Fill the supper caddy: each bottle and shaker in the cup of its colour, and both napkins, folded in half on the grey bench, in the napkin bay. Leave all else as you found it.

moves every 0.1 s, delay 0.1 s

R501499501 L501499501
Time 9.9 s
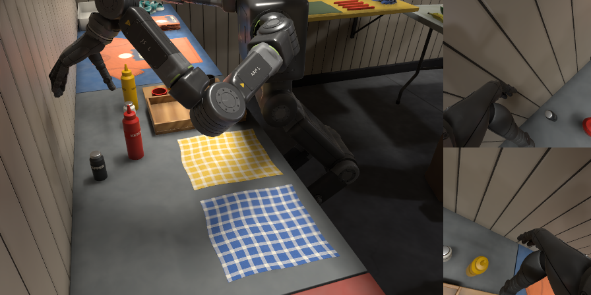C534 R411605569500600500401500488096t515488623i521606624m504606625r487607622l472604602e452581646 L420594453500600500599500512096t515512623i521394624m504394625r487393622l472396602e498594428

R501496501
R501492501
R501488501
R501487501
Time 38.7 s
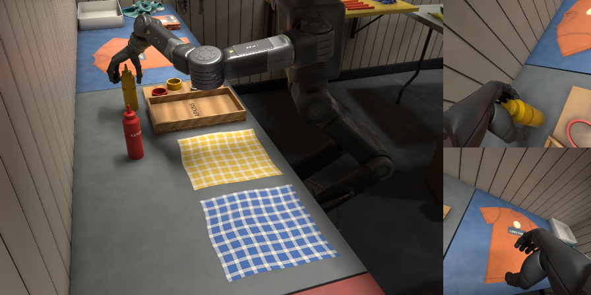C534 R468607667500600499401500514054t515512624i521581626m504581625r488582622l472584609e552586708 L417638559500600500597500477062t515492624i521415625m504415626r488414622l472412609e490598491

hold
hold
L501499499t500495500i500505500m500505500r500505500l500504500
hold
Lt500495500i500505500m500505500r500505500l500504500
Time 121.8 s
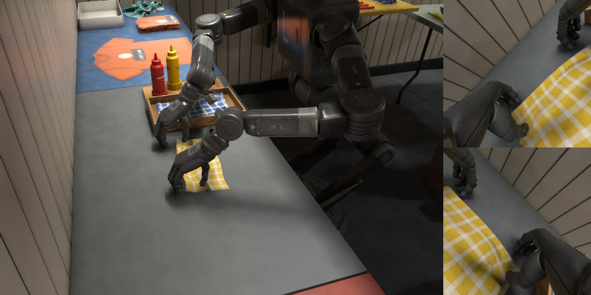C534 R463662498498600499413498451045t515514625i521574625m504574625r487575621l472577609e489603591 L479662448498600500600502510045t515485624i521426625m504426626r487425621l472423609e582604441

R501485501t500504500 L501485501
R501487501 L501487502
R501491501 L500491501
L500495501
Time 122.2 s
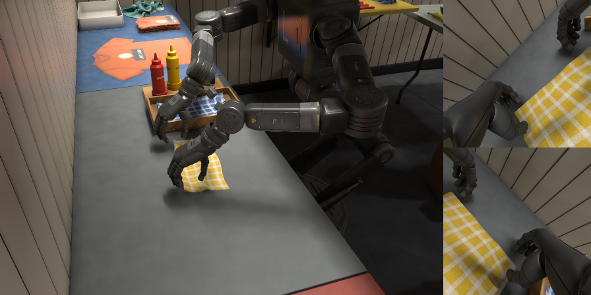C534 R463657498498600499413498451041t515518625i521574625m504574625r487575621l472577609e489600591 L479657448498600500600502510041t516481624i521426625m504426626r487425621l472423609e582602441

hold
hold
R502502501 L498502501
R503506501 L495507500
R504512501 L494512499
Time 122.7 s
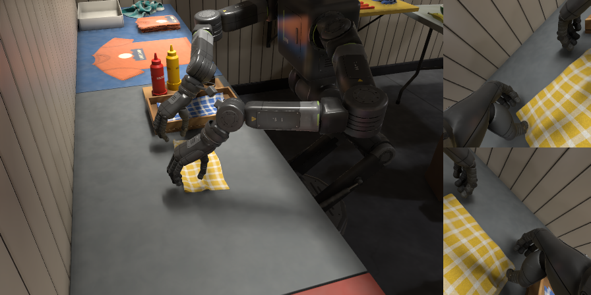C534 R463657498498600499413498451041t515518625i521574625m504574625r487575621l472577609e488600591 L479656448498600500600503510041t516481624i521426625m504426626r487425621l472423609e582602441

R503515501 L495514499
R503514501 L498513500
R502510501 L500511500
R501505501 L500505501
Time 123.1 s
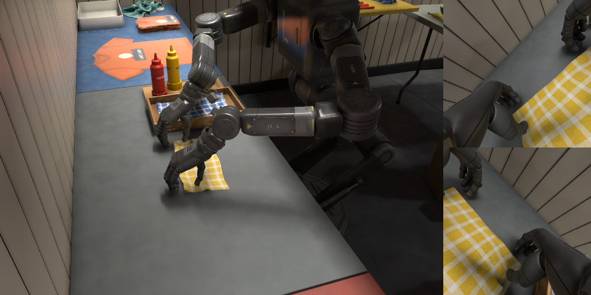C534 R464662498498600499413498451041t515518625i521574625m504574625r487575621l472577609e489602590 L477662447498600500600502509041t516481624i521426625m504426626r487425621l472423609e579604442

hold
Rt501501500 Lt499499500
hold
hold
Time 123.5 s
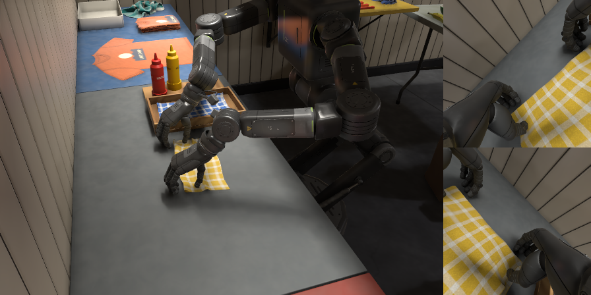C534 R464663498498600499413498451040t515519624i521574625m504574625r487575621l472577609e490603590 L476663447498600500600502509041t515482624i521426625m504426626r487425621l472423609e579605442

R500502501t501505500i500496500m500495500r500495500l500495500 Lt500495500i500505500m500506500r500505500l500506500
hold
Rm500495500r500495500l500495500 Li500505500m500506500r500505500l500506500
Rt501506500i500496500m500495500r500495500l500495500 Lt500495500i500505500m500506500r500505500l501505500
Rm500495500r500495500l501495500 Lt500496500i500505500m500506500r500504500l501505500
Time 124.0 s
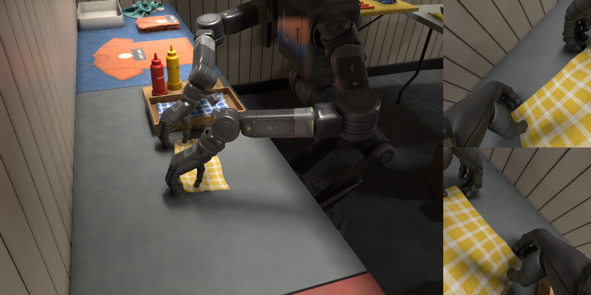C534 R465663498498600499413498451035t514520625i521570625m504569625r487570621l472572609e490603590 L477663447498600500600502509033t515479624i521430625m504431626r487430621l472429609e579605442

Rt501501499i500497500m500495500r500495500l501495500 Lt500495500i500505500m500506500r500505500l500505500
Ri500497500m500495500r500495500l500495500 Lt500495500i500505500m500506500r500505500l500505500
Ri500497500m500495500r500495500l500495500 Lt500494500i500505500m500506500l500505500
Rt501501500i500497500m500495500r500495500l500495500 Lt500494500i500506500m500506500r500505500l500505500
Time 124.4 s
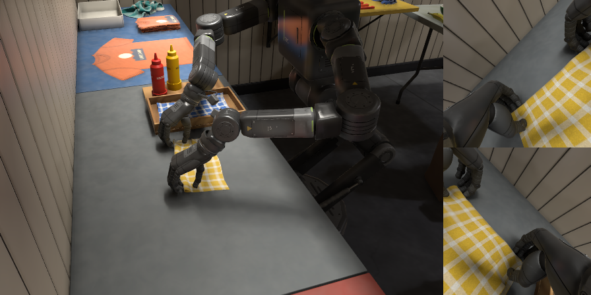C534 R465663498498600499413498451030t514520624i521566625m504563625r487563621l473566609e490603590 L477663447498600500600502509024t515476625i521437626m504439626r487436621l472435609e579605442

Rt501500500i500497500m500495500r500495500l500495500 Lt500494500i500506500m500506500r500505500l500505500
Ri500497501m500495500r500495500l500495500 Lt500493500i500506500m500506500r500505500l500505500
Rt501500501i500496501m500495500r500495500l500495500 Lt500493500i500506500m500506500r500505500l500505500
Ri500495500m500495500r500495500l500494500 Lt500492499i500506499m500506499r500505500l500505500
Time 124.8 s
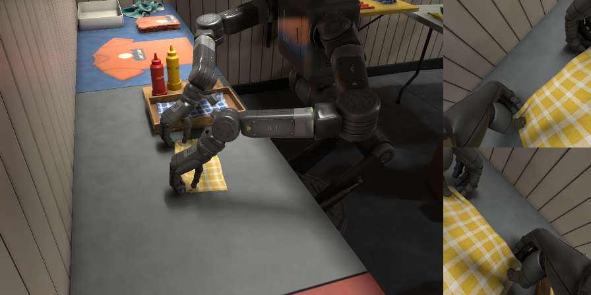C534 R464663498498600499413498451025t514520624i521563625m504557625r487557622l472559609e490603590 L476663447498600500600502509012t515471625i521444626m504446626r487442621l472442609e579605442

Ri500493500m500495500r500495500l500494500 Lt500496499i500507499m500506499r500505500l500505500
Ri500493500m500495500r500495500l500494500 Li500506499r500505500l500505500
Ri500493500m500495500r500495500l501495500 L501502501t500496499i500504499m501503498r500505500l501505500
Ri500492499m500496500r500496500 Lt500490498m501504498r500505500
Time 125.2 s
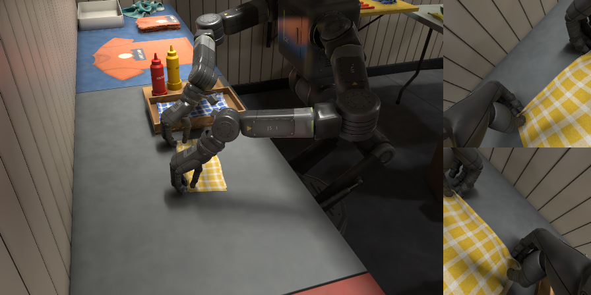C534 R464663498498600499413498451019t514520625i521556626m504551626r487551622l472552610e490603590 L476663447497600500600503509005t515470625i521450626m503450627r487448622l472448609e579605442

Ri500492498 Lt501486496i499503498m501505497
Rt501511499i500495498m500499499 Lt501485496i499503498m500506497
Rt501516498i500496499m500498499 Lt501486497m500505498
Rt502519497i500496498m500497498
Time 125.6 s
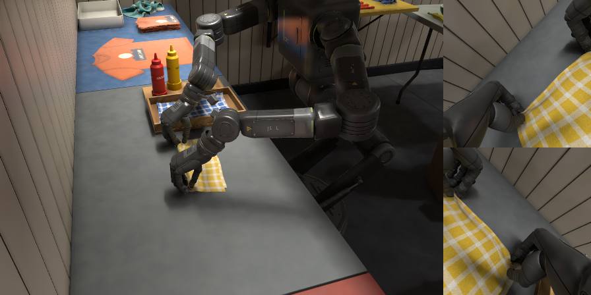C534 R464663498498600499413498451009t514522625i521545624m504547625r487547622l473549610e490603590 L476663447497600500600503509000t515466624i520452625m504451626r487453622l473452609e579605442

Rm500497499
Lt501486496i500505498m501506497
hold
Ri499497499
hold
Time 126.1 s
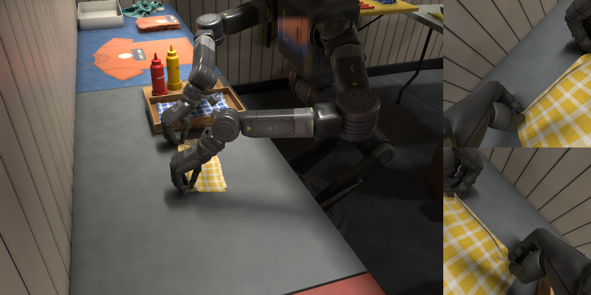C534 R464663498498600499413498451000t515530624i521545624m504546625r487547622l473549610e490603590 L476663447497600500600503509000t515466625i521452625m504451626r487453622l473452609e579605442

hold
Rt501510498
R500498502500501500500t501513497i500495498m501497498 L502498500500501500500t501482494i499507497
R501492502500502500500t501514496 L502492501500502500500m500507497
R502484502500503501500t501514496i499494497m500496498 L503483501500503500500i499508497
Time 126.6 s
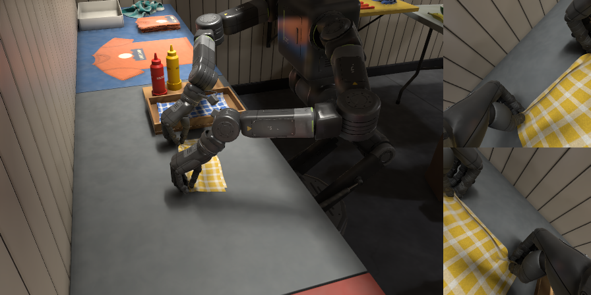C534 R464663498498600499413498451000t515531624i521546624m504546625r487547622l473549610e490603590 L477663447497600500600503509000t515466625i521452625m504451626r487453622l473452609e579605442

R503475502500504501500t501514496 L504475502500504500500
R504473503500504500500 L504472503500504500500
R504476502500504500500e500492498 L504476502500503500500
R503484502 L502483502500502500500
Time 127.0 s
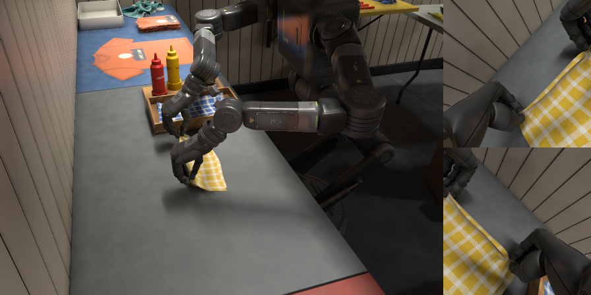C534 R465654498498600499410498456000t515532624i520546624m503546625r487547622l473549610e489599590 L478654447498600500600502504000t515465625i521451625m503452626r487453622l473452609e581602441

R501492501500501500500
hold
hold
L501499501
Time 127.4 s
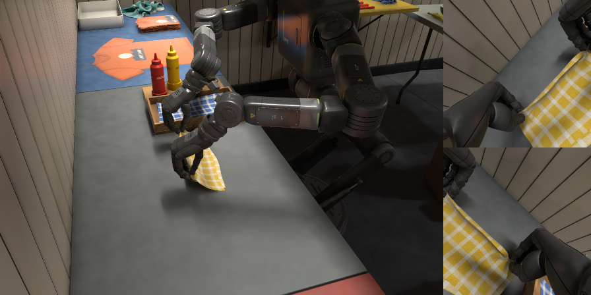C534 R466652498498600499410498457000t515532624i520546624m503546625r487547622l473549610e489598590 L478651447498600500600502503000t515465625i521451625m503452626r487453622l473452609e581601441

R502497502 L502497501
R504491502 L504491502
R507481503 L508481503
R513469505 L513469505
R517460507 L517459506
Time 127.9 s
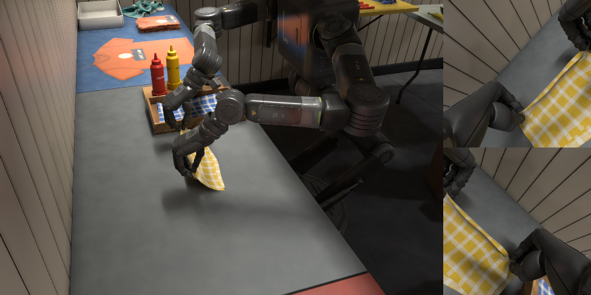C534 R467649499498600499410498457000t515532624i520547624m503546625r487547622l473549610e488596590 L479649448498600500600502503000t515465625i521451625m503452626r487453622l473452609e582600441

R520455507 L519454507
R519453507 L519453507
R520453508500501500500e501470501 L518453508500501500500
R521455511500503500500e502465502 L515455510500503500500
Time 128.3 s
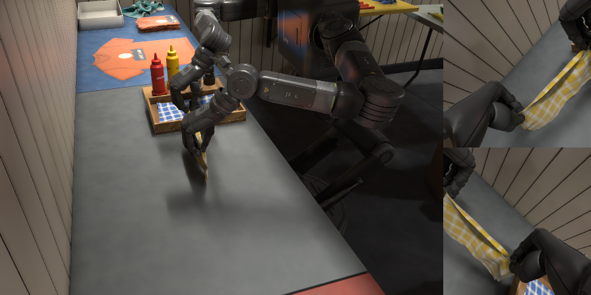C534 R475630501497600499410497457000t515532624i520547624m503546625r487547622l473549610e487584592 L487630450497600500600503503000t515465625i521451625m503452626r487453622l473452609e589593440

R522463516500508500500e503465503 L507463515500509500500
R522474522500514499500e505466501 L497474521500514499500
R520486526500518499500e505474500 L488485524500518499500
R518494526501519500500e504479498 L483494525500519500500e473504502
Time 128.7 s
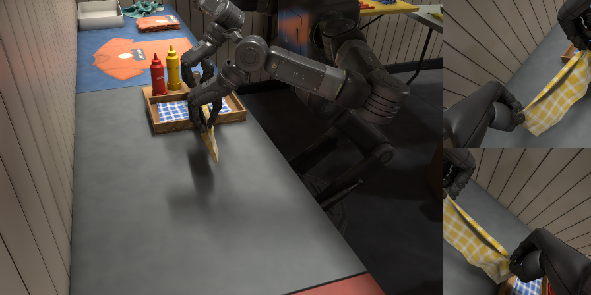C534 R482618507497600498406497466000t515532624i520547624m503546625r487547622l473549610e488573594 L489618455497600500600503492000t515465625i521451625m503452626r487453622l473452609e587592440

R517499525501520500500e506483497 L481499526500520500500e474503502
R517499523501520500500e507485496 L481499527500520500500e470505504
R517499523500520500500e507486495 L482499528500520500500e470507505
R517499521500520500500e508486494 L482498529500520500500
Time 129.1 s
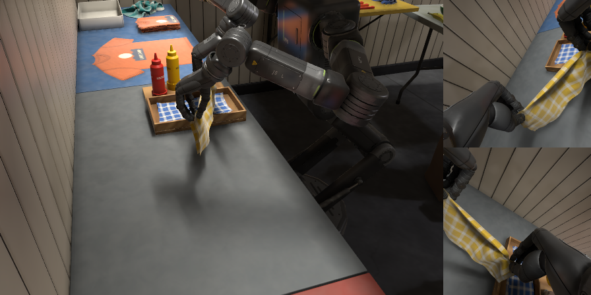C534 R489617516497600500400497493000t515532624i520547624m503546625r487547622l473549610e489566594 L482617465498600501594502466000t515465625i521451625m503452626r487453622l473452609e576594440

R516500520500520499500e508487494 L482499531500520500500
R516499518500519499500e509488492 L482498532500519501500
R515500518501519500500e510487492 L483500532500519500500
R515499517501520500500e510489491 L484498533500519500500
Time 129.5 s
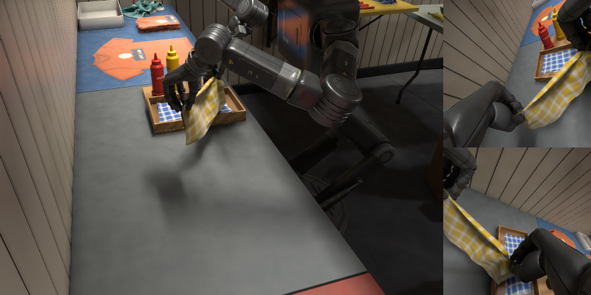C534 R495617524498600500402498519000t515532624i520547624m503546625r487547622l473549610e492561592 L474617476498600501581502442000t515465625i521451625m503452626r487453622l473452609e563596444

R514499516500520500500e510488492 L485498535500520500500
R513499515500520500500e510488493 L485499536500520501500
R512498514500520500500e509491493 L485499537500520501500
R513499512500520499500 L487499538500519500500
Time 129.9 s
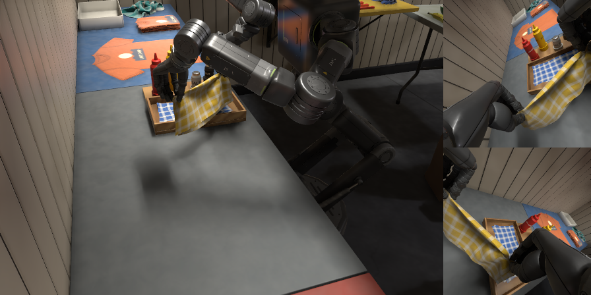C534 R500617530497600501411497545000t515532624i520547624m503546625r487547622l473549610e496555590 L468616489498600502563503422000t515465625i521451625m503452626r487453622l473452609e550597449

R511499511500519499500 L488498537500518500500
R510499511500519500500 L489499536500518500500
R509499511500520500500 L490499535500517500500
R509499510500520500500e505497495 L492498534500517500500
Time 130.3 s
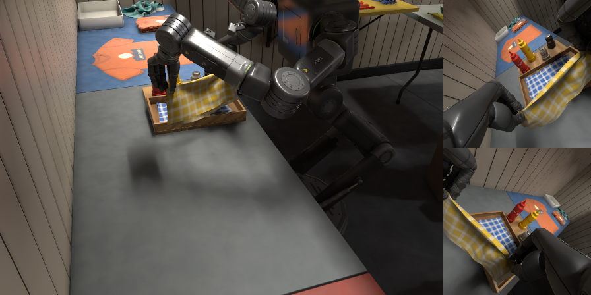C534 R504617534498600501426498567000t515532624i520547624m503546625r487547622l473549610e497555588 L462617503499600502541503409000t515465625i521451625m503452626r487453622l473452609e537598457

R507499509500519500500t502514496e506494496 L493498533500516500500
R506499508500517500500e504496497 L494499532500515500500
R505499506500512499500e501499499 L494499529500513500500
R503499504500507499500 L495499524500511500500
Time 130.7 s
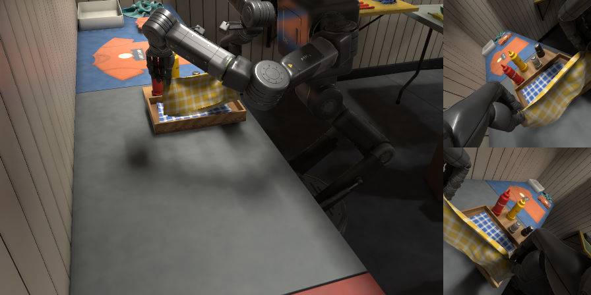C534 R507617537498600502446497584000t515532624i520547624m503546625r487547622l473549610e499554587 L459617516500600503520503402000t515465625i521451625m503452626r487453622l473452609e527597466

L497499515500507500500
hold
hold
hold
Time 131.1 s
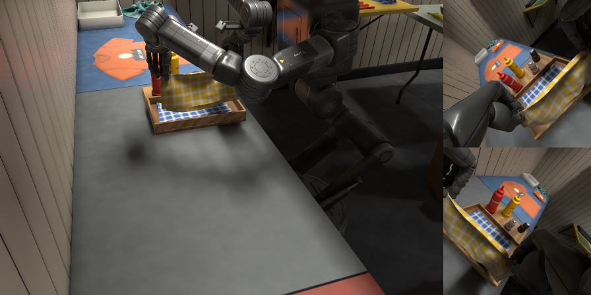C534 R507617538499600502451498587000t515532624i520547624m503546625r487547622l473549610e499554586 L457617523500600503509503400000t515465625i521451625m503452626r487453622l473452609e523596472

L501499501
hold
hold
hold
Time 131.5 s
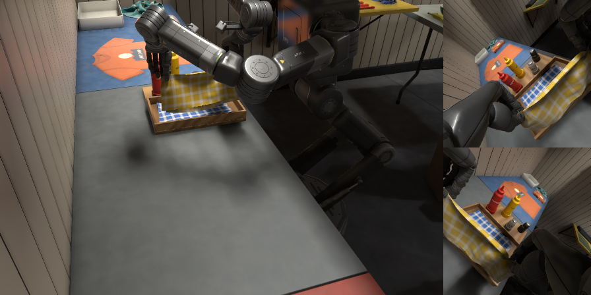C534 R508617538499600502451498587000t515532624i520547624m503546625r487547622l473549610e499554586 L457617522500600503509503400000t515465625i521451625m503452626r487453622l473452609e523596472

hold
hold
hold
hold
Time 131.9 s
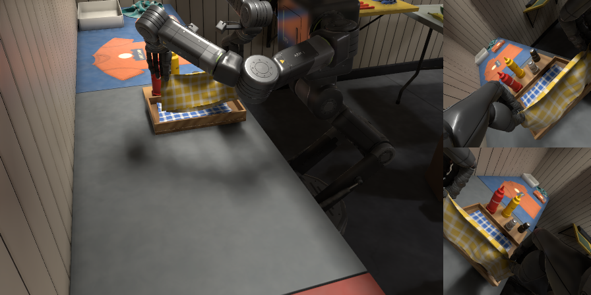C534 R507617538499600502451498587000t515532624i520547624m503546625r487547622l473549610e499554587 L457617522500600503510503400000t515465625i521451625m503452626r487453622l473452609e523596472

hold
hold
hold
hold
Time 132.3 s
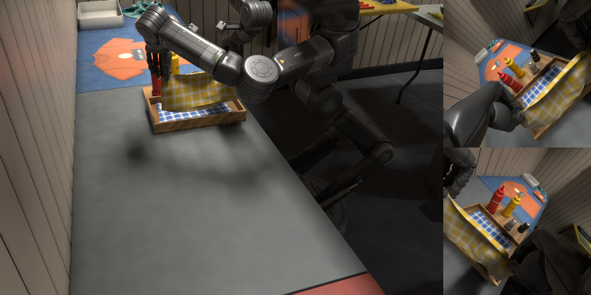C534 R507617538499600502451498587000t515532624i520547624m503546625r487547622l473549610e499554587 L457617522500600503510503400000t515465625i521451625m503452626r487453622l473452609e523596472

hold
hold
hold
hold
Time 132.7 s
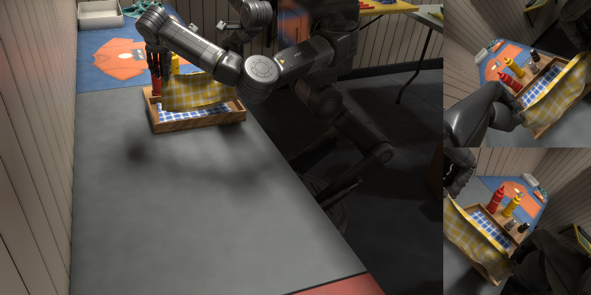C534 R507617538499600502451498587000t515532624i520547624m503546625r487547622l473549610e499554587 L457617522500600503510503400000t515465625i521451625m503452626r487453622l473452609e523596472

hold
R498506506 L498506507
R495514511 L494514512
R492524515 L492524515
R493530516e486520507 L492529516
R494533519e482529509 L494533518
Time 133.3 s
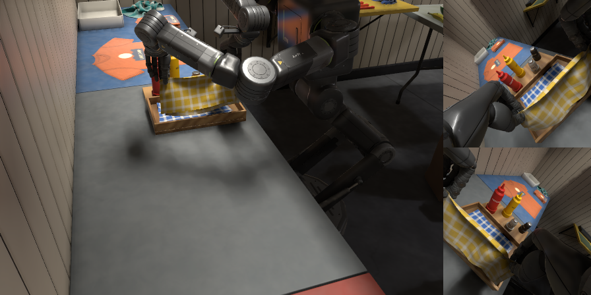C534 R506622541499600502451498587000t515532624i520547624m503546625r487547622l473549610e496556589 L455622526500600503509503400000t515465625i521451625m503452626r487453622l473452609e521599474

R495532521e479534514 L494532522e498510507
R493530526e479533519 L494530526499501501500e493512514
R492528529e482528522 L492527529e492513519
R492528531e484526524 L492527531e491515522
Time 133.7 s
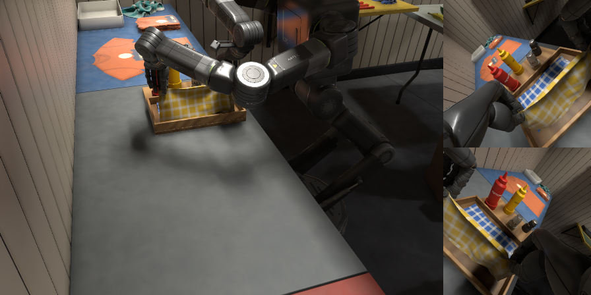C534 R503635549499600502451498587000t515532624i520547624m503546625r487547622l473549610e489568594 L452635533500600502509502400000t515465625i521451625m503452626r487453622l473452609e520604478

R492527531e487519523 L492527530e492512522
R492528530e491506520 L492528530e492512523
R492527528e497491515 L492527529e493510523
R495524522e500489507 L495525522
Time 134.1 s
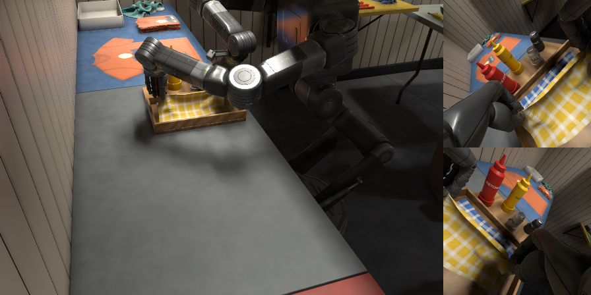C534 R499646561499600502451498587000t515532624i520547624m503546625r487547622l473549610e483575603 L449646545500600502509502400000t515465625i521451625m503452626r487453622l473452609e516609487

R497520515e500496503 L497520514
R499512507 L499512506
L500504503
hold
